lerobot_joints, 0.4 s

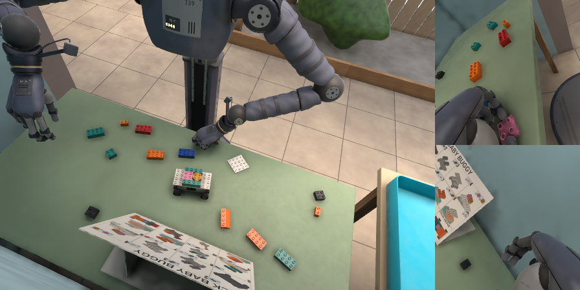R joints 77 59 -73 118 64 -69 40, 527 -201 334, 1 0 -100, 94 35 1, 44, tips 15 17 124, 24 76 125, 6 77 125, -10 41 66, -21 39 60. L joints 1 57 -68 123 18 -33 5, 215 126 -1, 0 0 -100, -40 92 0, 16, tips 18 -25 107, 17 -67 108, 6 -45 63, -10 -42 57, -22 -42 51. Torso joints 756. Base. Camera 831 290 883, -58 -11 -81, -29 96 8
{"right_j1.pos": 77.4, "right_j2.pos": 59.3, "right_j3.pos": -72.6, "right_j4.pos": 118.2, "right_j5.pos": 64.0, "right_j6.pos": -69.3, "right_j7.pos": 40.0, "right_grip.pos": 46, "right_thumb_x.pos": 14.8, "right_thumb_y.pos": 17.1, "right_thumb_z.pos": 124.0, "right_index_x.pos": 24.2, "right_index_y.pos": 76.3, "right_index_z.pos": 125.3, "right_middle_x.pos": 6.2, "right_middle_y.pos": 76.5, "right_middle_z.pos": 125.2, "right_ring_x.pos": -9.8, "right_ring_y.pos": 40.6, "right_ring_z.pos": 66.1, "right_little_x.pos": -21.4, "right_little_y.pos": 39.4, "right_little_z.pos": 59.6, "left_j1.pos": 1.4, "left_j2.pos": 56.7, "left_j3.pos": -68.0, "left_j4.pos": 122.6, "left_j5.pos": 17.7, "left_j6.pos": -32.8, "left_j7.pos": 5.4, "left_grip.pos": 17, "left_thumb_x.pos": 17.6, "left_thumb_y.pos": -25.0, "left_thumb_z.pos": 106.8, "left_index_x.pos": 17.4, "left_index_y.pos": -67.0, "left_index_z.pos": 107.6, "left_middle_x.pos": 6.4, "left_middle_y.pos": -44.7, "left_middle_z.pos": 62.9, "left_ring_x.pos": -9.6, "left_ring_y.pos": -41.7, "left_ring_z.pos": 56.5, "left_little_x.pos": -21.9, "left_little_y.pos": -41.8, "left_little_z.pos": 51.1, "t1.pos": 756.2, "forward.pos": 0.0, "left.pos": 0.0, "turn_left.pos": 0.0}

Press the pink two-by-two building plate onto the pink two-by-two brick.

{"right_j1.pos": 77.4, "right_j2.pos": 59.3, "right_j3.pos": -72.6, "right_j4.pos": 118.1, "right_j5.pos": 64.0, "right_j6.pos": -69.3, "right_j7.pos": 39.9, "right_grip.pos": 46, "right_thumb_x.pos": 14.8, "right_thumb_y.pos": 17.2, "right_thumb_z.pos": 124.0, "right_index_x.pos": 24.2, "right_index_y.pos": 76.4, "right_index_z.pos": 125.3, "right_middle_x.pos": 6.2, "right_middle_y.pos": 76.6, "right_middle_z.pos": 125.1, "right_ring_x.pos": -9.8, "right_ring_y.pos": 40.6, "right_ring_z.pos": 66.1, "right_little_x.pos": -21.2, "right_little_y.pos": 39.4, "right_little_z.pos": 59.7, "left_j1.pos": 7.7, "left_j2.pos": 61.1, "left_j3.pos": -67.1, "left_j4.pos": 132.4, "left_j5.pos": 25.8, "left_j6.pos": -40.0, "left_j7.pos": 4.1, "left_grip.pos": 1, "left_thumb_x.pos": 18.0, "left_thumb_y.pos": -35.0, "left_thumb_z.pos": 102.8, "left_index_x.pos": 19.3, "left_index_y.pos": -55.1, "left_index_z.pos": 102.7, "left_middle_x.pos": 6.4, "left_middle_y.pos": -44.8, "left_middle_z.pos": 62.8, "left_ring_x.pos": -10.6, "left_ring_y.pos": -42.6, "left_ring_z.pos": 55.6, "left_little_x.pos": -21.6, "left_little_y.pos": -41.9, "left_little_z.pos": 51.1, "t1.pos": 756.2, "forward.pos": 0.1, "left.pos": 0.0, "turn_left.pos": 0.0}
